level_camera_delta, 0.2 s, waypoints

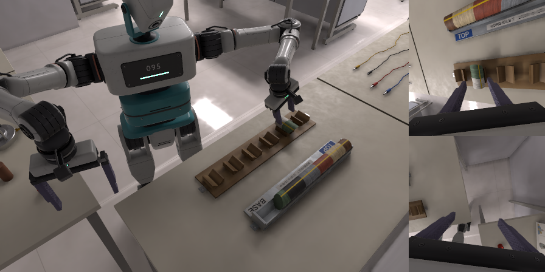R -313 615 388, 0 100 0, -94 0 -34, 128. L 300 761 838, 30 92 25, -71 39 -58, 62. Base. Camera 874, -2 72 69, 100 3 0

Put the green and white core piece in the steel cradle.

R500500500 L503510501500500500500 B500500500
